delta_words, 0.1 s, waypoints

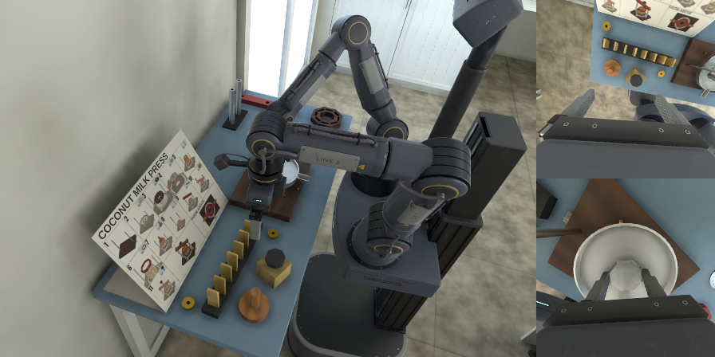R 82 922 947, -1 100 0, -44 0 90, 58. L 30 675 549, 0 100 0, 19 0 98, 110. Base. Camera 1005, 5 72 70, 100 -7 0

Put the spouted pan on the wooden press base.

R down 8 ccw 1 tipright 1 close 10 L right 0 tipaway 0 B500500500
